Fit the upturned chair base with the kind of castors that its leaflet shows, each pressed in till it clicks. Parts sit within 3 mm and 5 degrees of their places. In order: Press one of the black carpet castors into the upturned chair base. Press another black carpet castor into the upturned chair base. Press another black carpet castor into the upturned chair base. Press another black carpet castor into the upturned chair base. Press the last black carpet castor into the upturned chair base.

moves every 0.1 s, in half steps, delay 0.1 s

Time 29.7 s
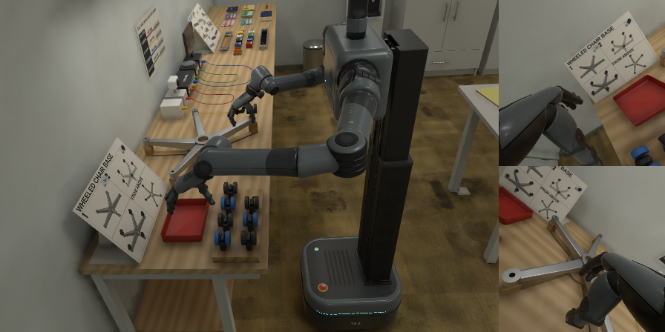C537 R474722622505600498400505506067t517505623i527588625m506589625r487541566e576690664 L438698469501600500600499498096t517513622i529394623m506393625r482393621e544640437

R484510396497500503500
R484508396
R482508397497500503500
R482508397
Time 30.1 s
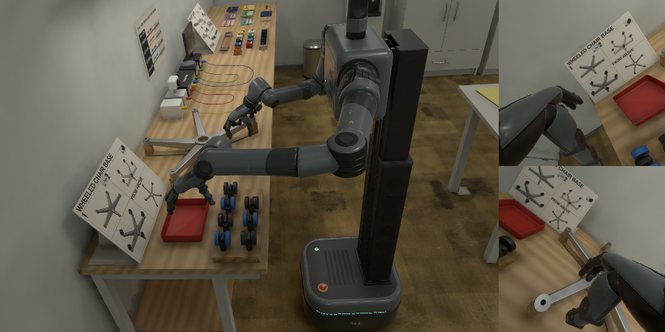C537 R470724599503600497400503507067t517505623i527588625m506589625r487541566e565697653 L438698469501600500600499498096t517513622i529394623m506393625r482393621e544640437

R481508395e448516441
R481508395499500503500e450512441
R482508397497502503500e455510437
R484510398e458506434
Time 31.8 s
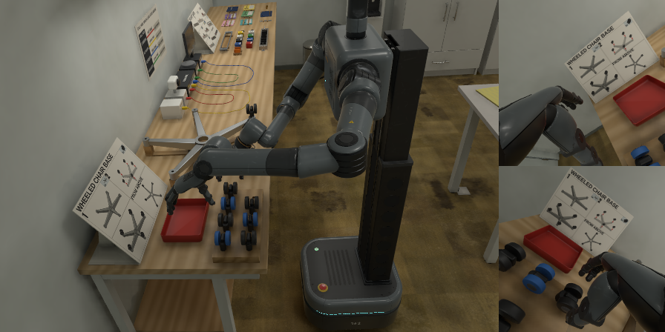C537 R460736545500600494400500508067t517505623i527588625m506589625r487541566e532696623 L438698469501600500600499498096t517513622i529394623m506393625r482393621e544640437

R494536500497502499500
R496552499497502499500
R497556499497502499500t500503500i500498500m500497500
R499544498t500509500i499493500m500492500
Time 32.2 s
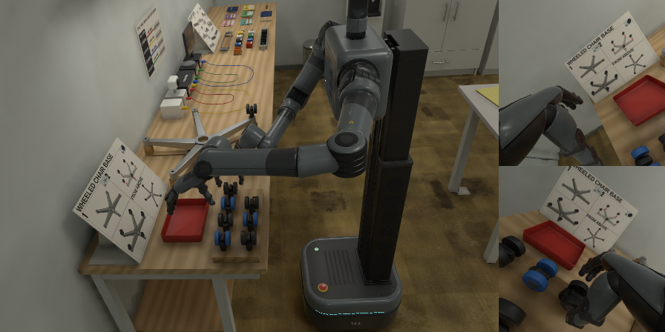C537 R459744545501600493400502509067t517505623i527588625m506589625r487541566e533697622 L438699469501600500600499498096t517513622i529394623m506393625r482393621e544640437

R501528497t500513500i499489500m500488500
Rt500512500i499489500m500488500
Rt500511500i499488500m500488500
R500500500t500504500i500498500m500497499
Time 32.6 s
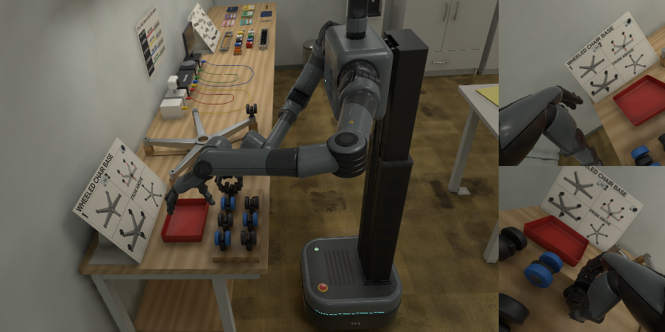C537 R459749544501600492400502509048t517514624i526579625m506579625r487541566e534698621 L438699469501600500600499498096t517513622i529394623m506393625r482393621e544640437

Rt501518497i500493499m500492497r500500498
Rt503532492i499487497m500487495r500500497
Rt503535490i499484496m500484494
Rt503536490i498481496m500480494r500500497
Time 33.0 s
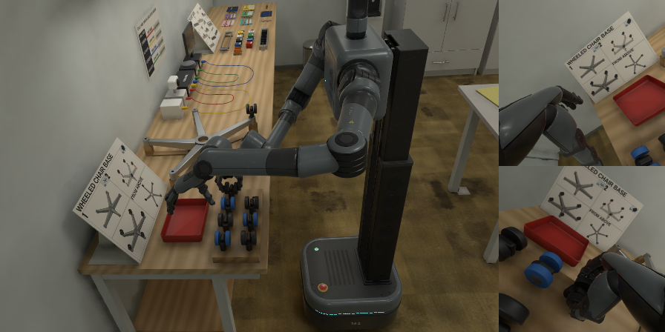C537 R459749544501600492400502509045t517516624i526578625m506578625r487541564e534698621 L438698469501600500600499498096t517513622i529394623m506393625r482393621e544640437

Rr500500497
R501496502
R501480502r500500497
R503460503e492494509
R504436505e487492512
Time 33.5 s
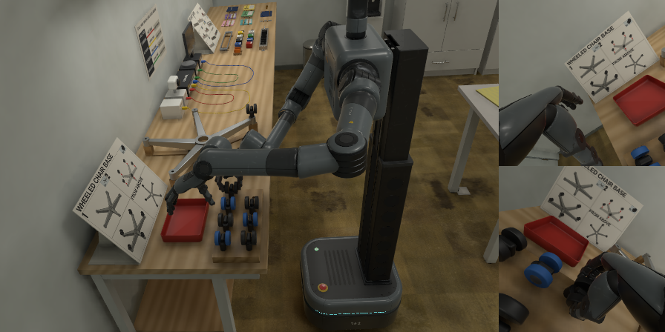C537 R459748545501600492400502509045t516516624i526578625m506578625r487541561e534698622 L438699469501600500600499498096t517513622i529394623m506393625r482393621e544640437

R505416509502500499500t505536489r500501498
R509402520503498497500
R515402535505498496500
R522426562507498496500r500501498
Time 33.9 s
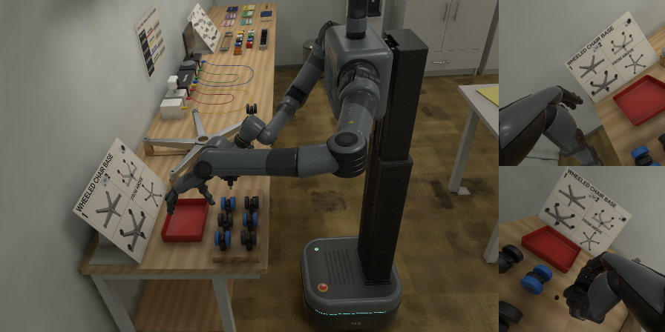C537 R461731547502600493400502509045t516516624i526578625m506578625r487541558e532696624 L438699469501600500600499498096t517513622i529394623m506393625r482393621e544640437

R530454587507498496500e521498565
R535476602505498496500e536498579
R536488606505498496500e546498580
R535494602505498496500e551494576
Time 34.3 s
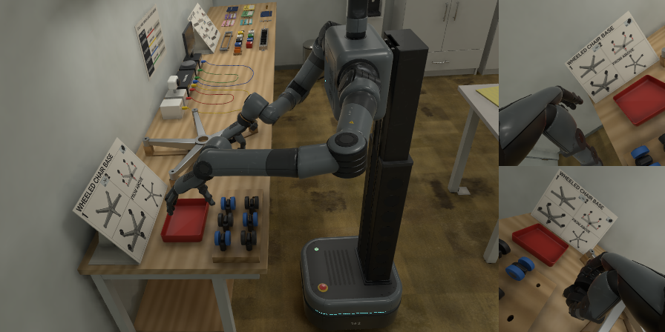C537 R466719564504600497400504507045t517516624i526578625m506578625r486542556e536696637 L438699469501600500600499498096t517513622i529394623m506393625r482393621e544640437

R532498593505498496500
R527506579
R521514567504500499500
R516518551
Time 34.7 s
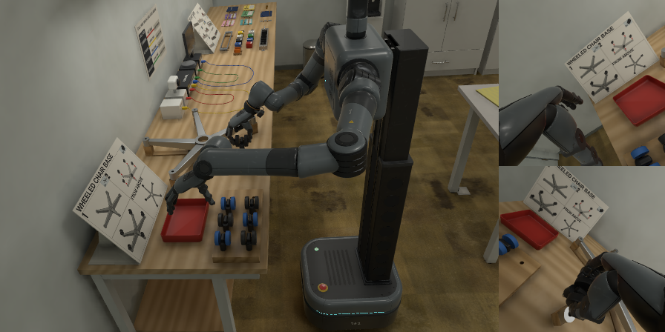C537 R473719584505600499400506506045t517516624i526578625m506578625r486542556e548694652 L438698469501600500600499498096t517513622i529394623m506393625r482393621e544640437

R512518538
R508514525
R507510515
hold
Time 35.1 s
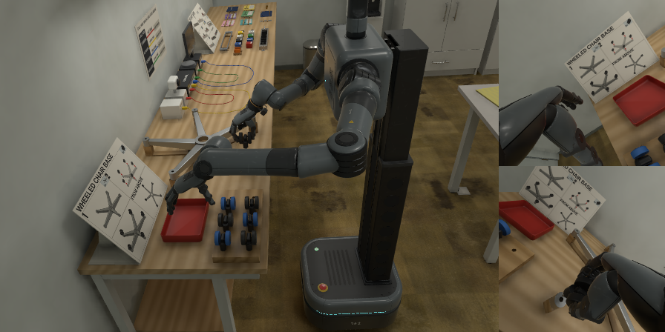C537 R476722592506600500400506506045t517516624i526578625m506578625r486542556e555692658 L438698469501600500600499498096t517513622i529394623m506393625r482393621e544640437

R501500502
hold
hold
R500500500
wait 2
R500500500
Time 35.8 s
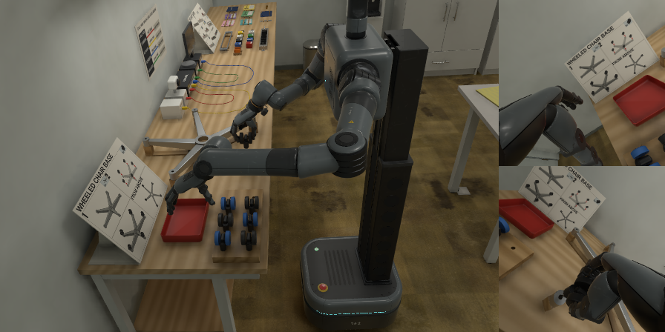C537 R476723593506600501400506506045t517516624i526578625m506578625r486542556e556692659 L438698469501600500600499498096t517513622i529394623m506393625r482393621e544640437

R500504500
R502508499
R502510499
R502510499498500501500
R502510499
